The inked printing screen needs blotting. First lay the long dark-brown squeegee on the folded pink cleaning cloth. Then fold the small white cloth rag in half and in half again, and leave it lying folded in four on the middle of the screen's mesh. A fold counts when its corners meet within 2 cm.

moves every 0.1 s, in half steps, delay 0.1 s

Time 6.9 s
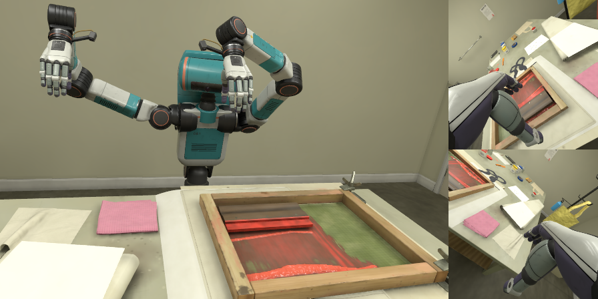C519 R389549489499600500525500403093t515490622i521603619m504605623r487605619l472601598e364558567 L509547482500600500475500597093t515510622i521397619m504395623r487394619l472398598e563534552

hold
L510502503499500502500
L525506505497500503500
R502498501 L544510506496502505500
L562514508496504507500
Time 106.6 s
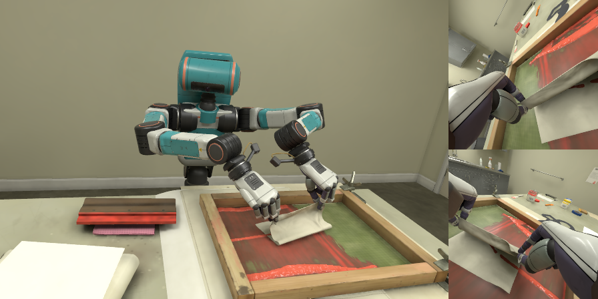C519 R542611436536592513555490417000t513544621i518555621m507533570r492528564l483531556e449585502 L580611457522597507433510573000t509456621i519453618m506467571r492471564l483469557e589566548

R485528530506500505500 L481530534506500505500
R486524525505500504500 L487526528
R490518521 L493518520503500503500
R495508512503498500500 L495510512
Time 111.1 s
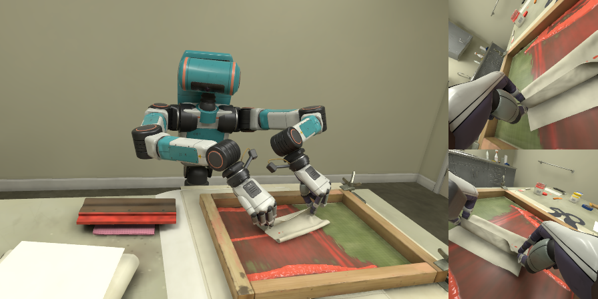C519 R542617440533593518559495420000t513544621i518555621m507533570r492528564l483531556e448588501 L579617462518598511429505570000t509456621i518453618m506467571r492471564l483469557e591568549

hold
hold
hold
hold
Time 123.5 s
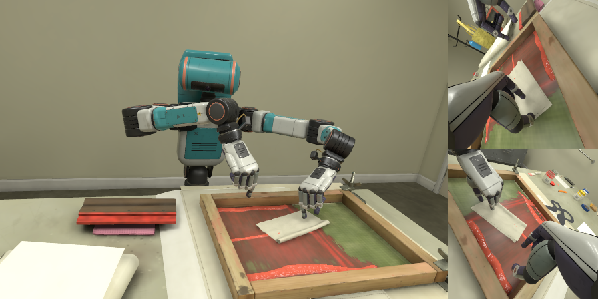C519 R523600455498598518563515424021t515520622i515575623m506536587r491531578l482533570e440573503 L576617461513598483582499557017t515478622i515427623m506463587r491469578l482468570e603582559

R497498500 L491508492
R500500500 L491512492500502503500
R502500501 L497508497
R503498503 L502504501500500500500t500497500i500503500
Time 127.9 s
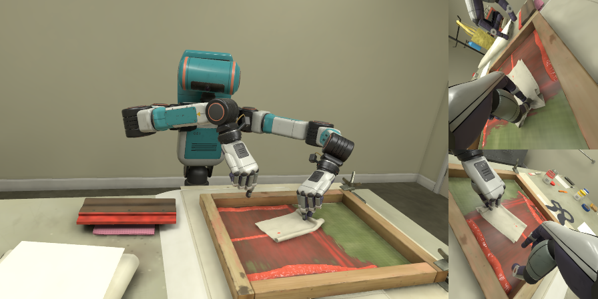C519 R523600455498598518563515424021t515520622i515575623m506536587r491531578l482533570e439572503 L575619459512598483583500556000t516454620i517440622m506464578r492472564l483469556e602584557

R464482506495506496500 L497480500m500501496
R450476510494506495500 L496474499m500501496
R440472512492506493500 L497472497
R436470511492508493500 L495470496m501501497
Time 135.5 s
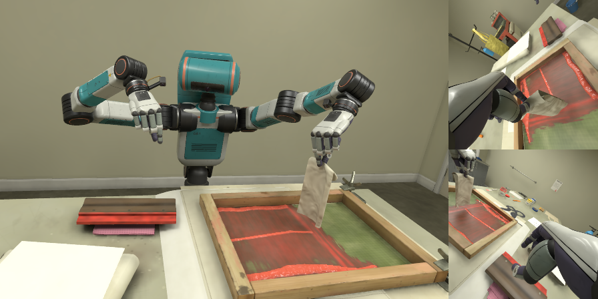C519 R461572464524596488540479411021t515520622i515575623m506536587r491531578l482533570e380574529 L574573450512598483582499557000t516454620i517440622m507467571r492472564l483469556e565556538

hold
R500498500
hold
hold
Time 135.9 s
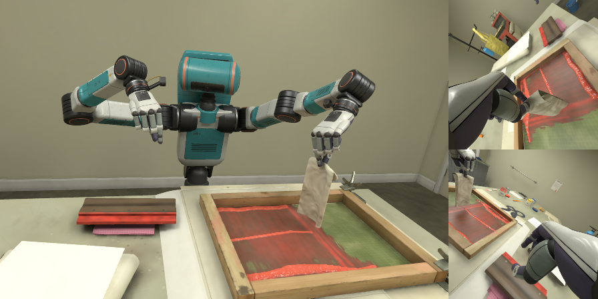C519 R461572464524596488541479411021t515520622i515575623m506536587r491531578l482533570e380574529 L575573450512598483582500557000t516454620i517440622m507467571r492472564l483469556e565556538

hold
hold
hold
hold
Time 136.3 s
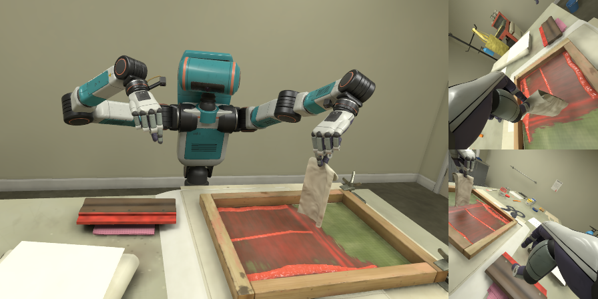C519 R461572464524596488541479411021t515520622i515575623m506536587r491531578l482533570e380574529 L575573450512598483582499557000t516454620i517440622m507467571r492472564l483469556e565556538

hold
hold
hold
L495512496e527514502
L491526492e554532507
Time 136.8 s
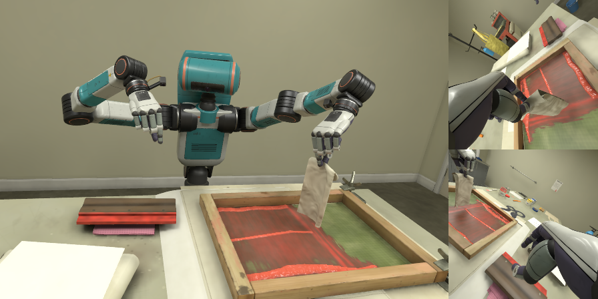C519 R461572464524596488541479411021t515520622i515575623m506536587r491531578l482533570e380575529 L574573450512598483582500557000t516454620i517440622m507467571r492472564l483469556e567557538

L485538490e549538505
Re497494500 L473530485497500503500e523530498
R499500502 L463526476499502504500e491518489
R499496502e497494503 L455516472496502505500
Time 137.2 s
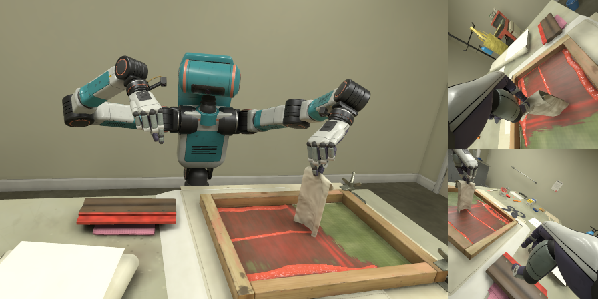C519 R462572464524596489541479411021t515520622i515575623m506536587r491531578l482533570e380573529 L570580447511598483582500557000t516454620i517440622m507467571r492472564l483469556e572563538

L455520472495500506500
L461530469495500509500
L464524474494500510500
L463520479491500511500
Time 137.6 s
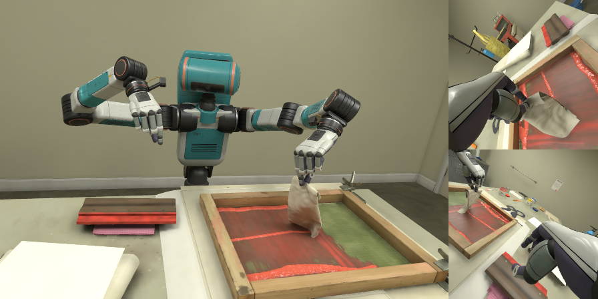C519 R462573464524596489541479411021t515520622i515575623m506536587r491531578l482533570e380575529 L561586440506598480583507556000t516454620i517440622m507467571r492472564l483469556e569568535

L464528477491500511500
L465534476494500510500
L467532477495500509500
L463532479493500508500
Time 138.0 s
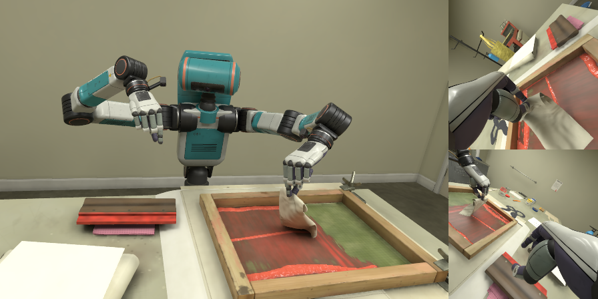C519 R462572464524596488541479411021t515520622i515575623m506536587r491531578l482533570e380575529 L552592435498597474582516556000t516454620i518440622m507467571r492472564l483469556e569574534

L466534479493500508500
L470534480495500509500
L472526481495500506500
L479520487496500505500
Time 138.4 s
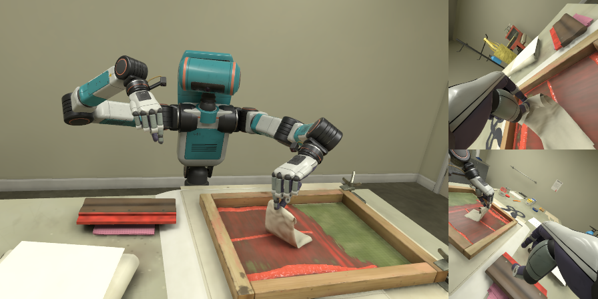C519 R462572464524596488541479411021t515520622i515575623m506536587r491531578l482533570e380575529 L545599430493595471581523555000t516454620i518440622m507467571r492472564l483469556e567580532

L490510494
hold
hold
hold
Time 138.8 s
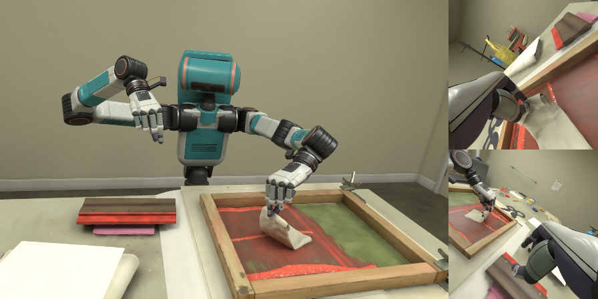C519 R462572464524596488541479411021t515520622i515575623m506536587r491531578l482533570e380575528 L543601428491595470580525554000t516454620i518440622m507467571r492472564l483469556e566581531

hold
hold
Le506494505
R501500498 L502498504
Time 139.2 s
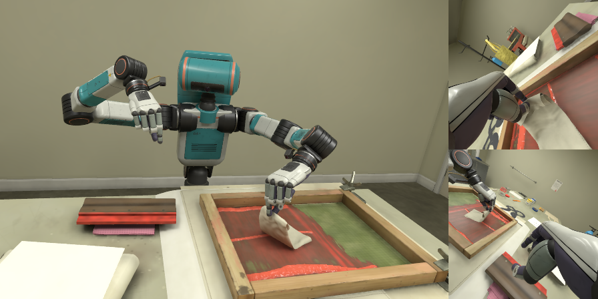C519 R461572464524596488540479411021t515520622i515575623m506536587r491531578l482533570e380575529 L542601428491595469580525554000t516454620i518440622m507467571r492472564l483469556e566580532

L503498505
hold
hold
L500500500
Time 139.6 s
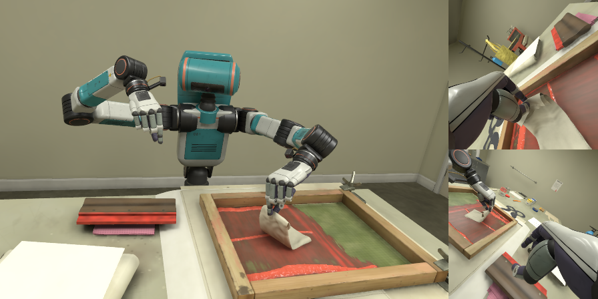C519 R461572464524596488541479411021t515520622i515575623m506536587r491531578l482533570e380575528 L543601429492595469580525554000t516454620i518440622m507467571r492472564l483469556e568580532

hold
L497498500
hold
hold
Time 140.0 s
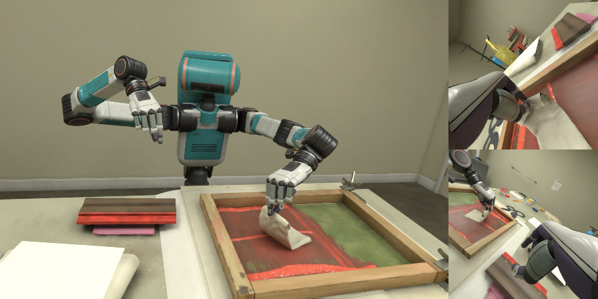C519 R461572464524596488541479411021t515520622i515575623m506536587r491531578l482533570e380575529 L543601429491595469580525554000t516454620i518440622m507467571r492472564l483469556e568580532

hold
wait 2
L508490507
L518478513
L528466519501498498500
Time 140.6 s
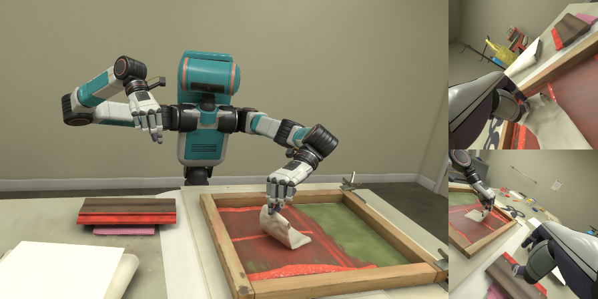C519 R461573464524596489541479411021t515520622i515575623m506536587r491531578l482533570e380575528 L545599430492595469580525555000t516454620i518440622m507467571r492472564l483469556e570580533

L535460524503500497500
L536458526503500497500
R500500500 L535458524503500497500
L535454524502500494500
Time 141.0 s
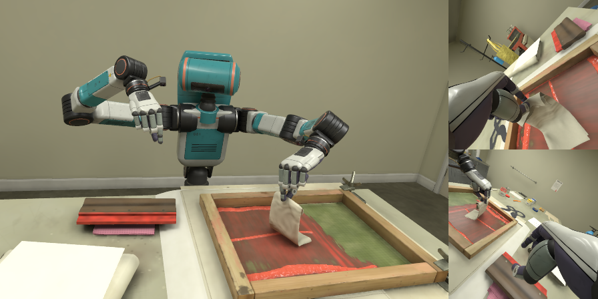C519 R461572464524596488541479411021t515520622i515575623m506536587r491531578l482533570e380575528 L553590435494596471580522555000t516454620i518440622m507467571r492472564l483469556e574575536

R499498502 L535452524504500493500
L536454526507500492500
L536456526508500491500
R502498501 L539462528506500490500
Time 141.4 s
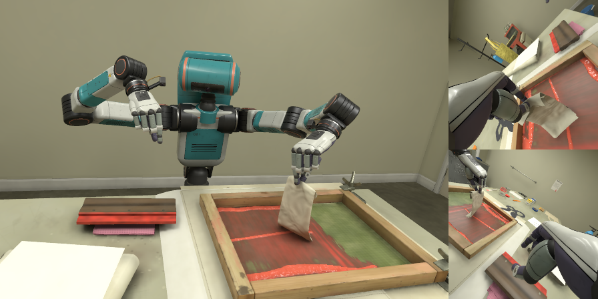C519 R461572464524596488541479411021t515520622i515575623m506536587r491531578l482533570e380575529 L561581440500597475581515556000t516454620i518440622m507467571r492472564l483469556e572567537

R502498501 L539470528505500491500
L542482528507500492500
L539488528505500494500
L536492528504500493500
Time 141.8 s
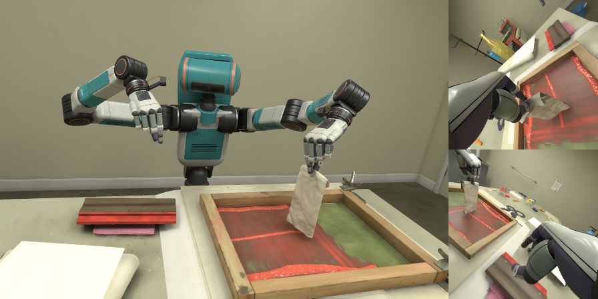C519 R461572464524596488541479411021t515520622i515575623m506536587r491531578l482533570e380575528 L569576446505598479582508556000t516454620i518440622m507467571r492472564l483469556e574563539

L541494529504500493500
L539494528505500494500
L535494527505500494500
L529494522504500495500
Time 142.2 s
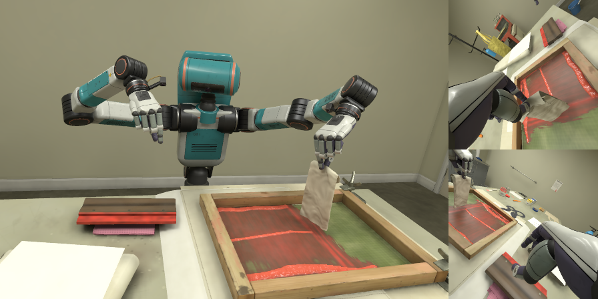C519 R461572464524596488541479411021t515520622i515575623m506536587r491531578l482533570e380575528 L578575453510598482582502557000t516454620i518440622m507467571r492472564l483469556e579563543

L523496517503500497500
hold
L502498504501500498500
hold
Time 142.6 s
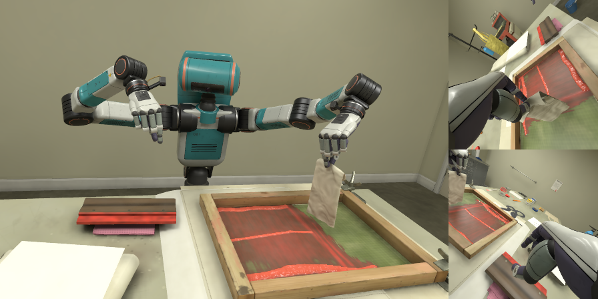C519 R461572464524596488540479411021t515520622i515575623m506536587r491531578l482533570e380575529 L581575455512598483582500557000t516454620i518440622m507467571r492472564l483469556e580562543

L502500501
R503500500
hold
L500498500
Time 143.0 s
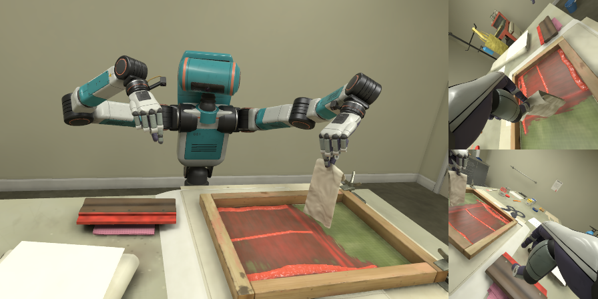C519 R462572464524596488541479411021t515520622i515575623m506536587r491531578l482533570e380575528 L581575455512598483582500557000t516454620i518440622m507467571r492472564l483469556e580562543

hold
L497498500
hold
hold
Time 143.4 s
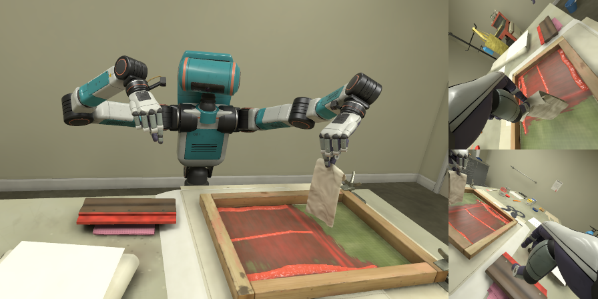C519 R462572464524596488541479411021t515520622i515575623m506536587r491531578l482533570e380575528 L581575455512598484582500557000t516454620i518440622m507467571r492472564l483469556e580562543

hold
hold
hold
hold
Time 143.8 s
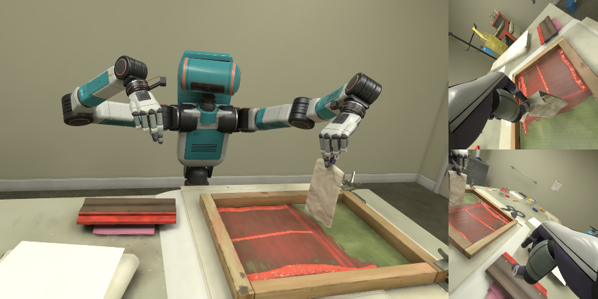C519 R461572464524596488541479411021t515520622i515575623m506536587r491531578l482533570e380575528 L581575455512598484582500557000t516454620i518440622m507467571r492472564l483469556e580562543

hold
hold
hold
hold
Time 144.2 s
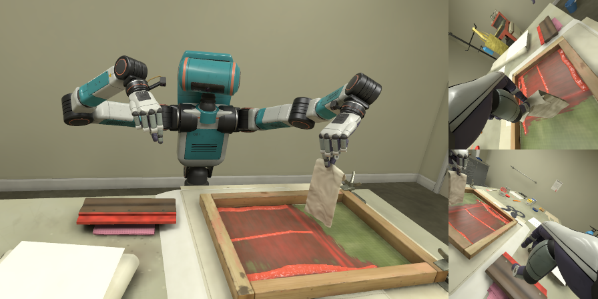C519 R461572464524596488541479411021t515520622i515575623m506536587r491531578l482533570e380575528 L581575455512598484582500557000t516454620i518440622m507467571r492472564l483469556e580562543

hold
hold
R499498502
hold
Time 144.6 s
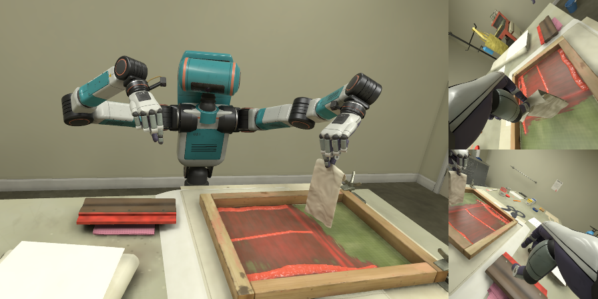C519 R462572464524596488541479411021t515520622i515575623m506536587r491531578l482533570e380575528 L581574455512598484582500557000t516454620i518440622m507467571r492472564l483469556e580562544

R500500500 L500500500
R497500500 L498500499
hold
R499498502
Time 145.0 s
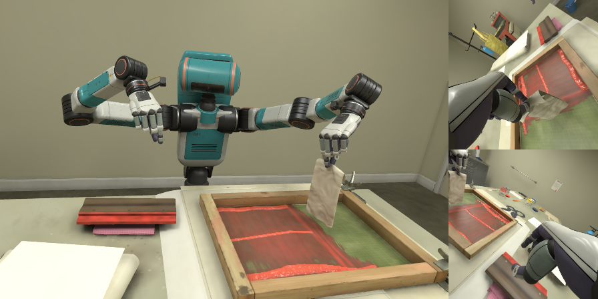C519 R461572464524596488541479411021t515520622i515575623m506536587r491531578l482533570e380575529 L581575455512598484582500557000t516454620i518440622m507467571r492472564l483469556e580562543

L500498500
hold
R502498501 L500498503
hold
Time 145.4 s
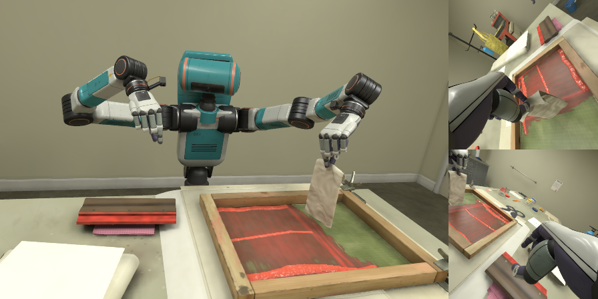C519 R461572464524596488541479411021t515520622i515575623m506536587r491531578l482533570e380575528 L581574455512598484582499557000t516454620i518440622m507467571r492472564l483469556e580562543

L502500501
L500500500
hold
hold
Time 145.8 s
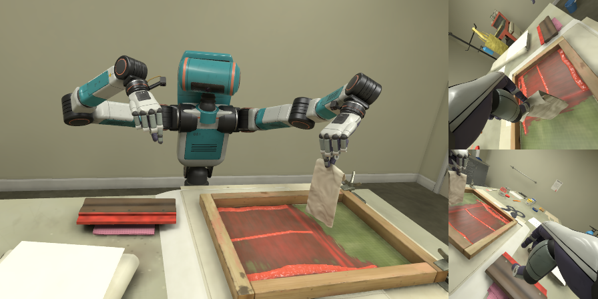C519 R461572464524596488541479411021t515520622i515575623m506536587r491531578l482533570e380575528 L581575455512598484582500557000t516454620i518440622m507467571r492472564l483469556e580562543

L496512499e515506510
L488524492498500499500
L478528486497500500500
L467524477497500503500
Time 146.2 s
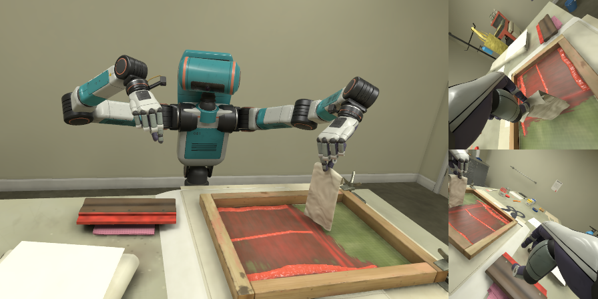C519 R462572464524596488541479411021t515520622i515575623m506536587r491531578l482533570e380574529 L579579453512598483582500557000t516454620i518440622m507467571r492472564l483469556e583565544

L461520475497500503500
L458516475496500505500
L460516476495500509500
L462520473494500510500
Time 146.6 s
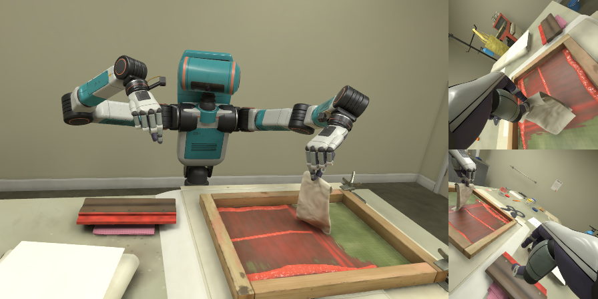C519 R461572464524596488540479411021t515520622i515575623m506536587r491531578l482533570e380574529 L569583447508598480582505557000t516454620i518440622m507467571r492472564l483469556e580568541

L465526473492500509500
R500500500 L465526476492500509500
L466526479494500510500
L464530477494500510500
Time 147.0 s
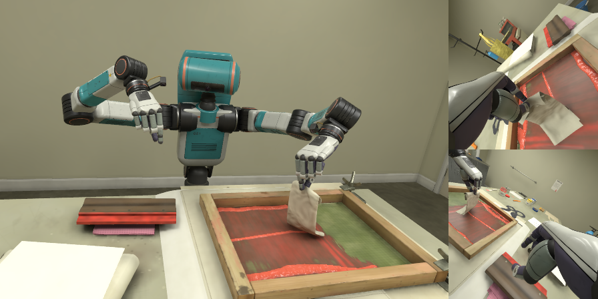C519 R461572464524596488541479411021t515520622i515575623m506536587r491531578l482533570e380574529 L561589441501597475582513556000t516454620i518440622m507467571r492472564l483469556e579574539

L467534477492500509500
L466532479493500508500
L466532479493500508500
L466532479495500506500
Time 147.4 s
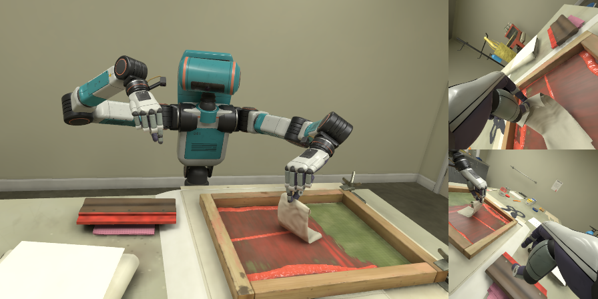C519 R461572464524596488541479411021t515520622i515575623m506536587r491531578l482533570e380575529 L554597436495595471581521555000t516454620i518440622m507467571r492472564l483469556e578580537

L475526484496500507500
L481518489
L490510494497500503500
hold
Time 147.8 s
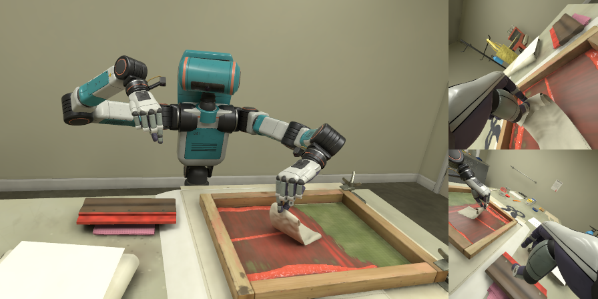C519 R461572464524596488541479411021t515520622i515575623m506536587r491531578l482533570e380575529 L549601433491595469580525555000t516454620i518440622m507467571r492472564l483469556e576584536

hold
hold
hold
hold
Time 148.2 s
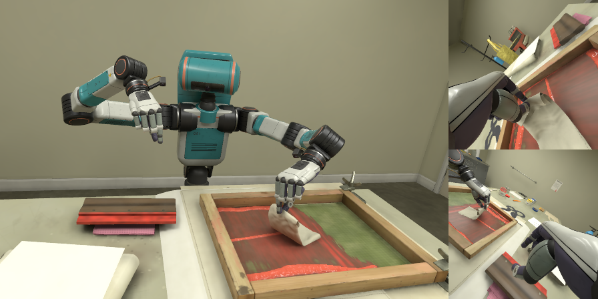C519 R461572464524596488541479411021t515520622i515575623m506536587r491531578l482533570e380575529 L549601433491595469580526555000t516454620i518440622m507467571r492472564l483469556e576584536

hold
L501500498
hold
hold
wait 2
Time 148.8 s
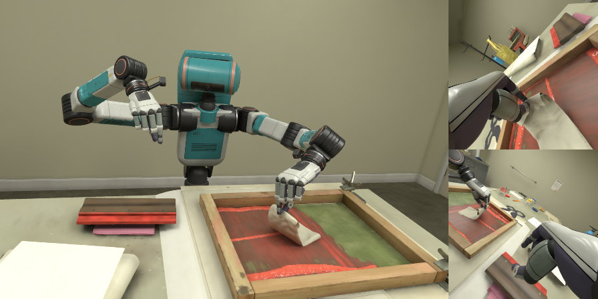C519 R461572464524596488541479411021t515520622i515575623m506536587r491531578l482533570e380575529 L549601432491595469580526555000t516454620i518440622m507467571r492472564l483469556e576584535

L500498503
R500498503
hold
L498500499
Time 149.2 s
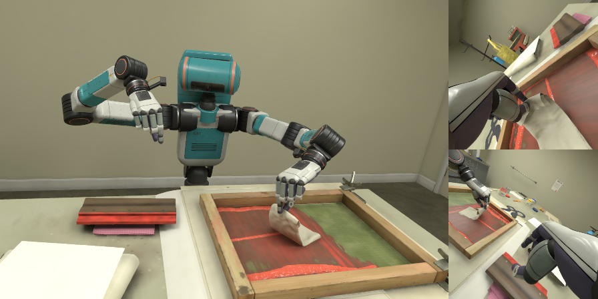C519 R462572464524596488541479411021t515520622i515575623m506536587r491531578l482533570e380575529 L550601433491594468579526555000t516454620i518440622m507467571r492472564l483469556e576584536

L503502503504500493500
L509506508510502485500
L514514512515502479500
L517518514516502475500
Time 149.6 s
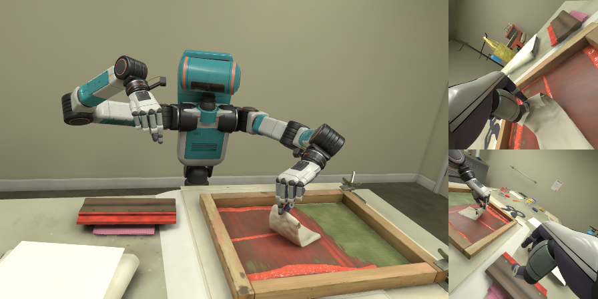C519 R461572464524596488541479411021t515520622i515575623m506536587r491531578l482533570e380575529 L551603434498596474582517555000t516454620i518440622m507467571r492472564l483469556e572581534

L523520517519500472500
L524522518519500472500
L521520515516500475500i501516495
L518520516514500478500t501487494
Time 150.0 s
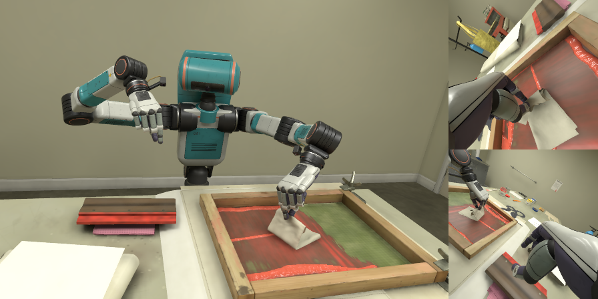C519 R461572464524596488541479411021t515520622i515575623m506536587r491531578l482533570e380575529 L557608437518598487583492555000t516454620i517440622m507467571r492472564l483469556e566577532

L512512510510500485500
hold
L499500502501500498500
hold
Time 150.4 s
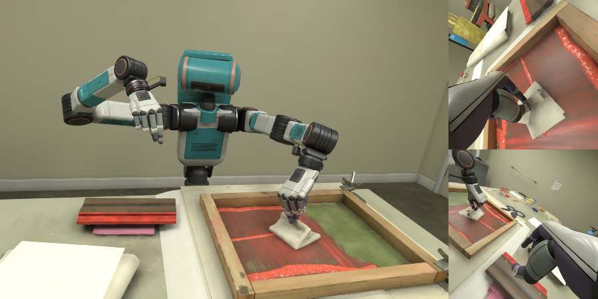C519 R461572464524596488541479411021t515520622i515575623m506536587r491531578l482533570e380575529 L559610439526596493582482555000t515454620i516440622m507467571r492472564l483469556e563576531

hold
hold
hold
L500500500
hold
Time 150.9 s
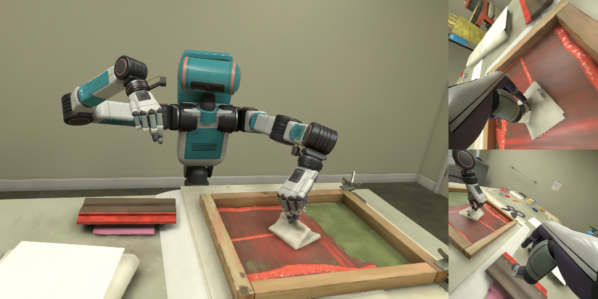C519 R462572464524596488541479411021t515520622i515575623m506536587r491531578l482533570e380575529 L559610439527596493582482555000t515454620i516440622m507467571r492472564l483469556e563576531

hold
hold
hold
R500500500 L500500500
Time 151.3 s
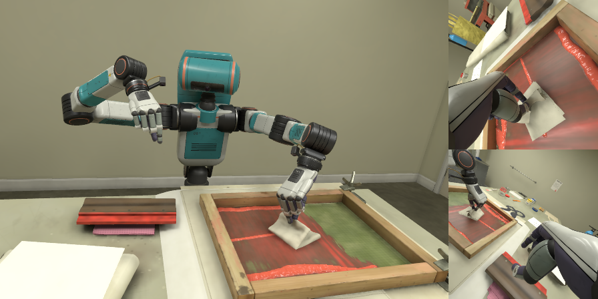C519 R461572464524596488540479411021t515520622i515575623m506536587r491531578l482533570e380575529 L558610439526596493582482554000t515454620i516440622m507467571r492472564l483469556e563576531

R503500500 L502498501
L502498501
hold
hold
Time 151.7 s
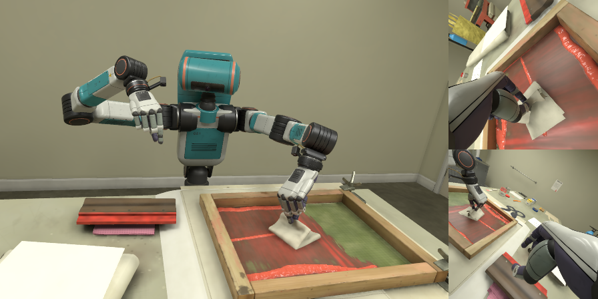C519 R462572464524596488541479411021t515520622i515575623m506536587r491531578l482533570e380575529 L559610439526596493582482555000t515454620i516440622m507467571r492472564l483469556e563576531

R499498502
R499498502
L503494503
L509488505
L515488510
